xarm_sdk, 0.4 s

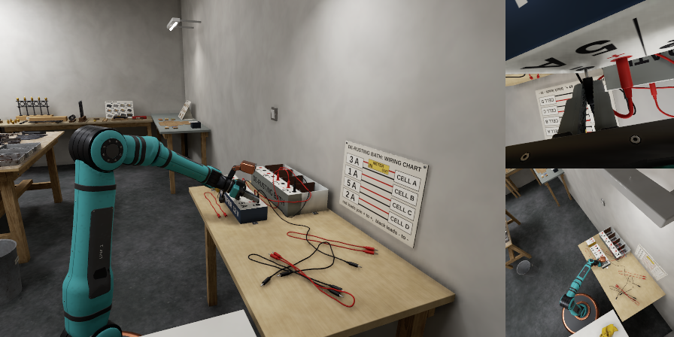R 772 182 100, 77 -46 -45, 51 86 0, 10. Camera 76 -890 619, 51 81 -28, 85 -53 1
arm.set_servo_cartesian([772.3, 182.5, 99.8, 179.8, 63.4, 149.0])
arm.set_gripper_position(79)

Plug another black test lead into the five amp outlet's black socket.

arm.set_servo_cartesian([771.9, 182.2, 83.7, 180.0, 63.2, 149.1])
arm.set_gripper_position(2)
